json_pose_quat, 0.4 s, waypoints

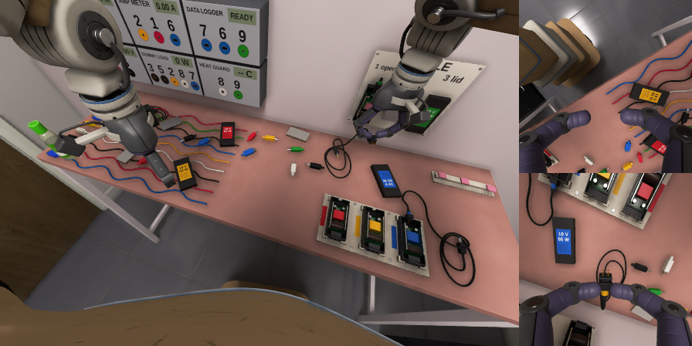R 496 -205 164, 1 1 -100, -19 98 1, 9, tips 0 -13 130, 0 12 131. L 289 233 206, 0 0 -100, 64 77 0, 32, tips 0 25 130, 0 -24 131. Base. Head 9 54. Camera 90 12 525, 58 9 -81, 16 -99 0
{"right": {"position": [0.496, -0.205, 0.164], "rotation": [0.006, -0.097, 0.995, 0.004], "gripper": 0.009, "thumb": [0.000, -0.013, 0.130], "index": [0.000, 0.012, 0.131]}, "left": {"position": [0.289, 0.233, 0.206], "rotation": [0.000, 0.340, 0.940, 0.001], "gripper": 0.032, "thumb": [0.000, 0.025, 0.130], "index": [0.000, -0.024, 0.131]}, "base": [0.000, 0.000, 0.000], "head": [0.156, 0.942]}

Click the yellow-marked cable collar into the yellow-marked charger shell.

{"right": {"position": [0.474, -0.211, 0.144], "rotation": [-0.011, 0.024, 1.000, -0.004], "gripper": 0.000, "thumb": [0.000, -0.007, 0.126], "index": [0.000, 0.001, 0.125]}, "left": {"position": [0.289, 0.234, 0.206], "rotation": [0.001, 0.340, 0.940, 0.000]}}
